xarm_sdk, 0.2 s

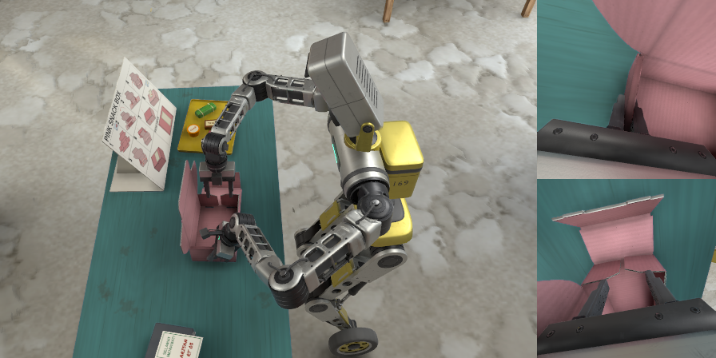R 462 -80 83, 2 16 -99, -100 8 -1, 64. L 499 123 35, 51 -6 -86, -12 -99 0, 9. Base. Camera 386 942 1422, -5 -62 -78, -100 10 -1
right.set_servo_cartesian([461.9, -80.2, 83.5, -179.5, 9.4, -94.4])
right.set_gripper_position(492)
left.set_servo_cartesian([499.4, 122.6, 34.9, 179.9, -30.7, -7.0])
left.set_gripper_position(66)
base.move(0.0, 0.0, 0.0)

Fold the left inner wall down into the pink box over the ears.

right.set_servo_cartesian([460.4, -80.4, 69.2, -179.8, 9.0, -94.4])
right.set_gripper_position(496)
left.set_servo_cartesian([499.0, 125.3, 28.0, 180.2, -30.3, -6.6])
left.set_gripper_position(61)
base.move(0.0, 0.1, 0.0)
